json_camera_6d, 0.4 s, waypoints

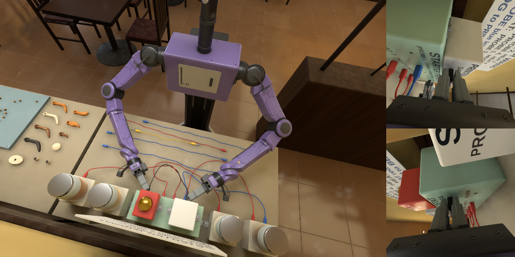R -224 284 849, 52 76 -38, -6 47 88, 12. L -8 298 774, -85 45 -29, 5 -48 -88, 12. Base. Camera 993, 5 -47 -88
{"right": {"position": [-0.224, 0.284, 0.849], "rotation": [-0.850, 0.439, -0.291, -0.056, 0.474, 0.879], "gripper": 0.012}, "left": {"position": [-0.008, 0.298, 0.774], "rotation": [0.531, 0.757, -0.381, 0.052, -0.477, -0.877], "gripper": 0.012}, "base": [0.000, 0.000, 0.000]}

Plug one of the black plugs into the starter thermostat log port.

{"right": {"position": [-0.225, 0.282, 0.850], "rotation": [-0.850, 0.439, -0.291, -0.057, 0.473, 0.879], "gripper": 0.027}, "left": {"position": [-0.007, 0.297, 0.775], "rotation": [0.532, 0.757, -0.380, 0.045, -0.474, -0.880], "gripper": 0.027}, "base": [0.000, 0.000, 0.000]}
